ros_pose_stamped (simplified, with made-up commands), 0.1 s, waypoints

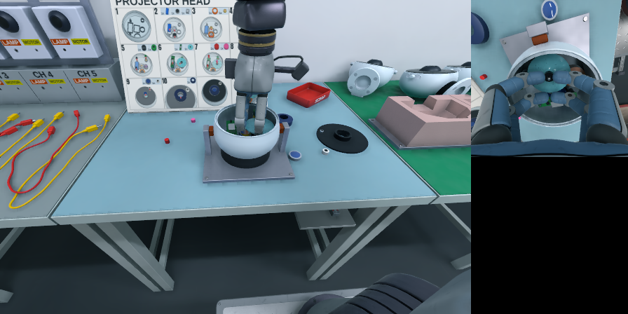R 664 126 838, 1 0 -100, -98 22 -1, 10, tips 18 -14 131, 18 13 130, -18 9 130, -18 -9 130. Base. Head -4 43. Camera 317 184 1071, 73 -5 -68, -7 -100 0
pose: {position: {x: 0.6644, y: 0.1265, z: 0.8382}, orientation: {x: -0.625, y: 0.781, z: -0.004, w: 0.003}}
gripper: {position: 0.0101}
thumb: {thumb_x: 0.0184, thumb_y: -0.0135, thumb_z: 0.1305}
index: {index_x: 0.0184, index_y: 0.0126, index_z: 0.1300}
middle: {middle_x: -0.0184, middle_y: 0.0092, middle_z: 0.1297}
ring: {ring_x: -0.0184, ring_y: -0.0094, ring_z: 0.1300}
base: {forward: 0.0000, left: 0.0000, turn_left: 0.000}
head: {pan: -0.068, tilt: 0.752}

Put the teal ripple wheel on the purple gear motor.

pose: {position: {x: 0.6624, y: 0.1266, z: 0.8342}, orientation: {x: -0.628, y: 0.778, z: 0.005, w: 0.006}}
gripper: {position: 0.0089}
thumb: {thumb_x: 0.0184, thumb_y: -0.0135, thumb_z: 0.1312}
index: {index_x: 0.0184, index_y: 0.0126, index_z: 0.1309}
middle: {middle_x: -0.0184, middle_y: 0.0092, middle_z: 0.1298}
ring: {ring_x: -0.0184, ring_y: -0.0091, ring_z: 0.1298}
head: {pan: -0.070, tilt: 0.752}
